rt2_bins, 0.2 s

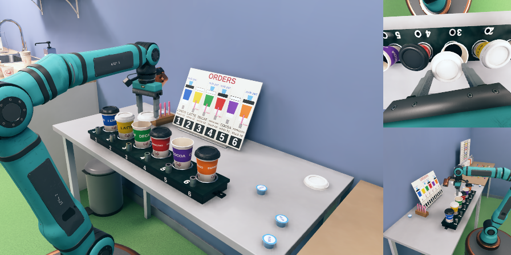R 343 218 183, 1 -1 -100, -56 83 -1, 70. Base. Camera 60 -871 572, 37 85 -37, 92 -39 2

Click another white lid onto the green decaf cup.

0 122 131 121 128 128 123 115 128 128 128
